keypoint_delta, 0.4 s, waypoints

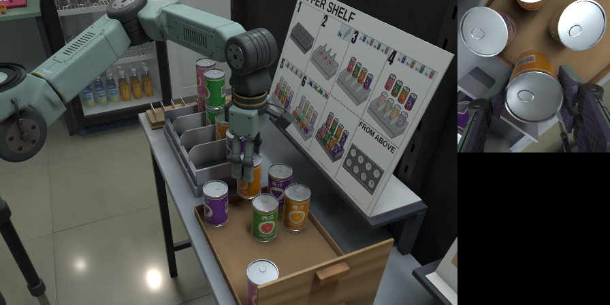R 35 520 671, 0 100 -1, -44 0 -90, 51. Base. Camera 655, -1 59 81, 100 1 0

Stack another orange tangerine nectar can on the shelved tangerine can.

R486405560505500485494499514 B500500500
